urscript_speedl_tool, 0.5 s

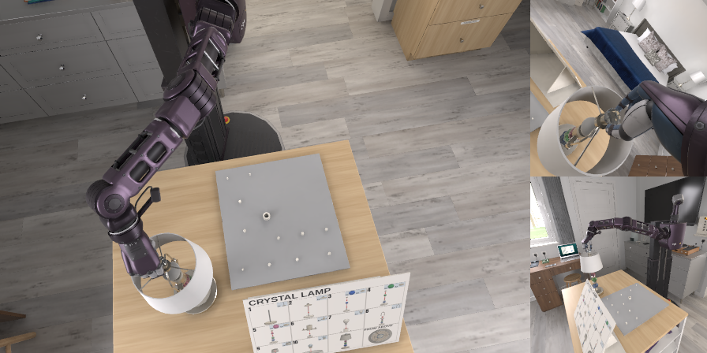R -254 832 184, 1 100 1, 43 0 -90, 14, tips 12 20 104, 13 56 105, 6 37 62, -8 34 55, -18 33 50. Base. Camera 1248, -3 91 42, 100 3 0

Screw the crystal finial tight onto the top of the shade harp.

speedl(in_tool([0.003, -0.001, 0.001, 0.00, 0.00, 1.93]), a=5)
rq_move(255)
set_thumb([0.004, 0.016, -0.004])
set_index([0.003, -0.015, -0.006])
set_middle([0.000, 0.000, -0.009])
set_ring([0.000, 0.000, -0.008])
set_little([0.001, 0.000, -0.008])
set_base([0.000, 0.000, 0.000])
